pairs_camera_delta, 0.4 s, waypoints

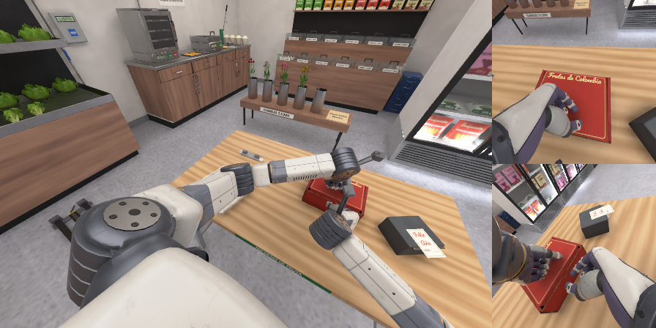R 313 147 587, 4 -16 99, 94 34 1, 6, tips 15 32 124, 15 62 126, 6 43 74, -10 40 66, -21 39 60. L 387 112 645, 40 84 36, -7 42 -91, 7, tips 13 -30 125, 16 -61 125, 6 -44 74, -10 -40 66, -21 -39 59. Base. Head 43 42. Camera 630, 0 -74 -67

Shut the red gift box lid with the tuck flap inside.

R: position x=+0 y=+0 z=+0 grip=+1 thumb thumb_x=+0 thumb_y=-1 thumb_z=+0 index index_x=+0 index_y=+1 index_z=+0 middle middle_x=+0 middle_y=+0 middle_z=+0 ring ring_x=+0 ring_y=+0 ring_z=+0 little little_x=+0 little_y=+0 little_z=+0 | L: position x=-9 y=+21 z=+2 rotation rx=-0.3 ry=-0.1 rz=+0.1 grip=-2 thumb thumb_x=+1 thumb_y=-1 thumb_z=+0 index index_x=-1 index_y=+0 index_z=+1 middle middle_x=+0 middle_y=+0 middle_z=+0 ring ring_x=+0 ring_y=+0 ring_z=+0 little little_x=+0 little_y=+0 little_z=+0 | base forward=+0 left=+0 turn_left=+0.0
